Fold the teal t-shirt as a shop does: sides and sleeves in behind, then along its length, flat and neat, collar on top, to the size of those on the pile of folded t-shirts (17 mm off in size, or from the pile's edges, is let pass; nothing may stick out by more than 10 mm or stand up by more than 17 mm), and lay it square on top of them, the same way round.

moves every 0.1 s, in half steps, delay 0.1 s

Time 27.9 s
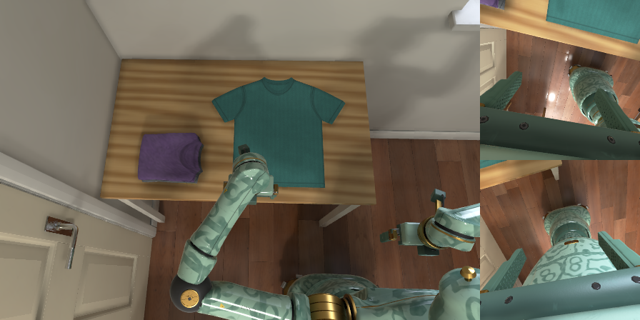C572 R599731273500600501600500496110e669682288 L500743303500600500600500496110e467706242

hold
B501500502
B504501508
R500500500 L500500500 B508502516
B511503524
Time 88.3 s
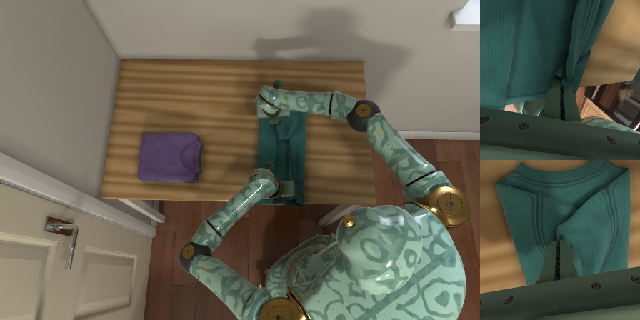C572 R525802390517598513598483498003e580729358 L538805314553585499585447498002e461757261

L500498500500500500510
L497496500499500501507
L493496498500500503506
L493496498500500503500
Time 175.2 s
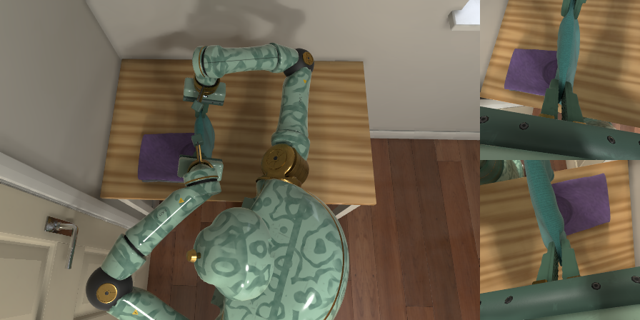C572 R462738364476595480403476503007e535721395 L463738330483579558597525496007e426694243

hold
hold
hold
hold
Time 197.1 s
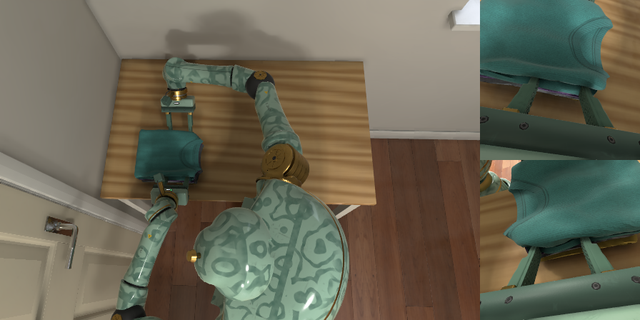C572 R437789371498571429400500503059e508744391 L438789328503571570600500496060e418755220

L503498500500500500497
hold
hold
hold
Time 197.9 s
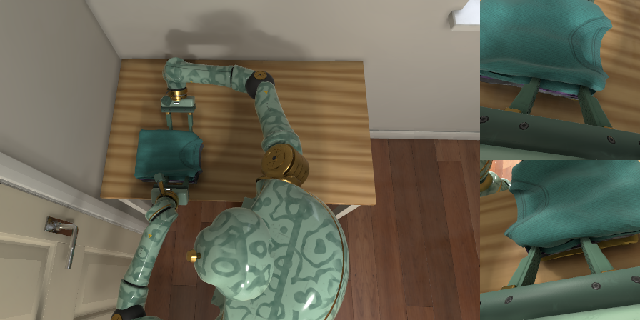C572 R437789371498571429400500503060e508744391 L438789328503571570600500496057e418755220

R500498494 L501498504
R500498492500500500497 L501498504501500501497
R500496492 L501498504
L501498504
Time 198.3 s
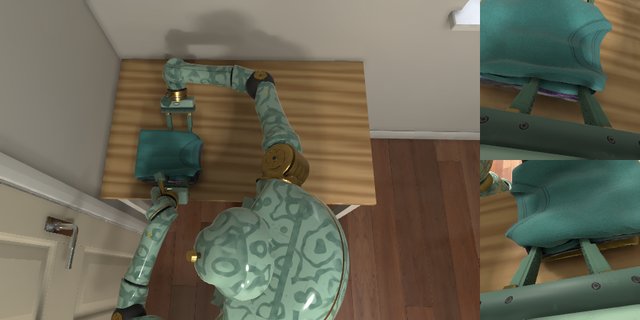C572 R437789370499571430400501503058e508744391 L438789329502571571600501496057e418755220

R500498497
hold
hold
R501498501500500500503 L500498497500500500503
R501498507 L500500492
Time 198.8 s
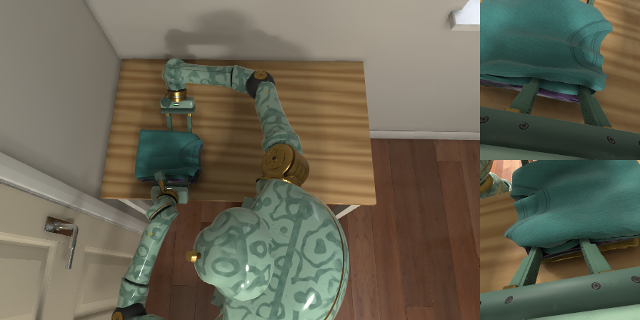C572 R437788370499571429400501503057e508744391 L438789329502571571600501496057e418755221

R501500510 L500500489500500500497
R501500513 L500500486
R501500516 L499500482
R501498518 L499500479
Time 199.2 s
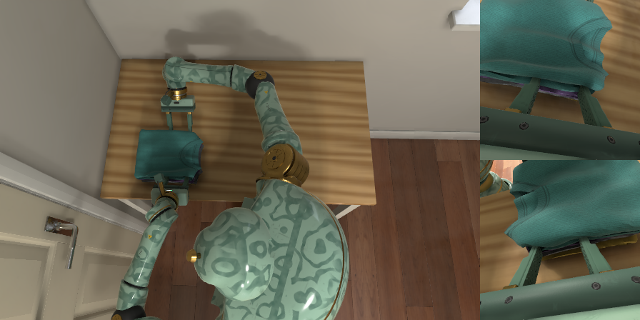C572 R437789372499571429400501503057e507744391 L438789327502571571600501496057e418755219

R501498521 L499500479
R502500520 L499500479
R501500518 L501500480500500500503
R501500516 L499500482
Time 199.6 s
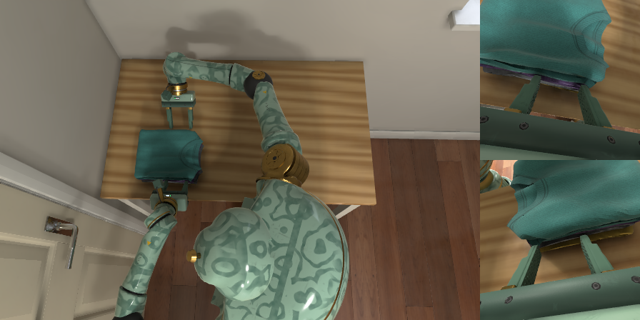C572 R437789376499571429400501503060e506744391 L438789323502571571600501496057e417756215

R501500516 L502500484
R502500511 L500500489
R501498504 L500500494
hold
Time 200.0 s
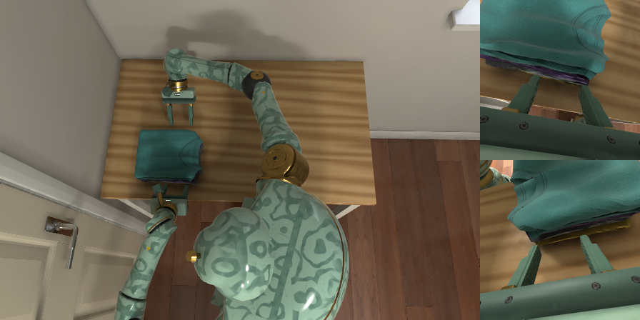C572 R437789379499571429400501503060e505743391 L438789320502571571600501496060e417756212

hold
hold
R500490500507500502500 L500490500494500500500
R500478500514500500500 L501478501486500500500
R501470499520500501500 L503470503479500501500
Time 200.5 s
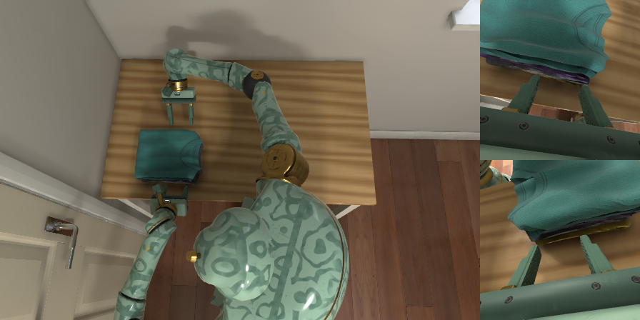C572 R437788379498572431400500503060e505743391 L438788319502572570600500496060e416755212

R502468496524500499500 L503468503476500501500
R499470496527500499500 L503470503473500501500
R499474493527500499500 L501476504472500502500
R499480490530500500500 L503482509470500500500
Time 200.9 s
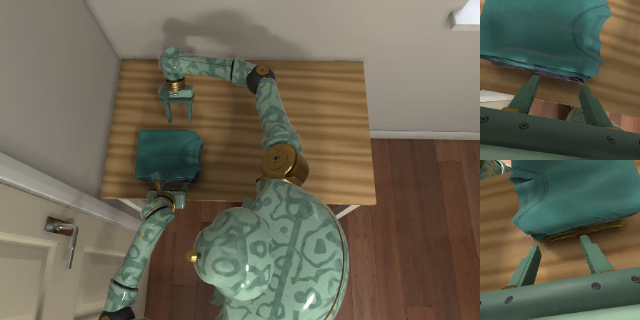C572 R437782379499583444400500503060e508739393 L438782320502583556600500496060e414743221

R500486486531500498500 L502484514470500500500
R499488479533500500500 L502486517466500502500
R499490476534500498500 L504488521465500500500
R501490475533500500500 L503490524466500502500
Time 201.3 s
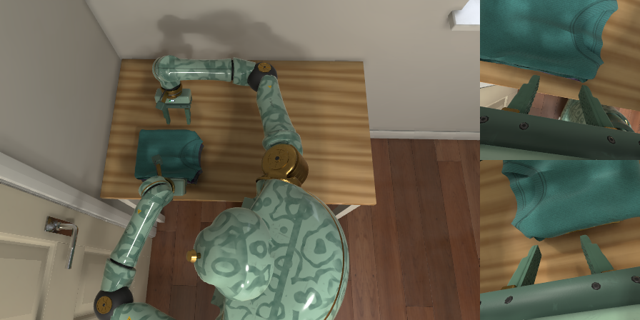C572 R437779376499594465400500503060e509736394 L438779323501593536600500496060e416731235

R498492474530500500500 L502492523470500500500
R499492479524498499500 L502492517477500502500
R499496484516498499500 L502494511484500501500
R502502493508500500500 L501502504492500500500
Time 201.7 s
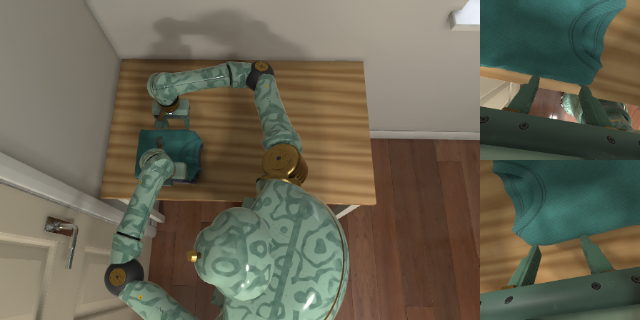C572 R436777371499599486400500503060e506734393 L438778328500599514600500496060e424723249

R500506497 L499508501
R501512499501500499500 L500514500499500501500
R501520499e500500500 L500520500
R501526499 L501524501
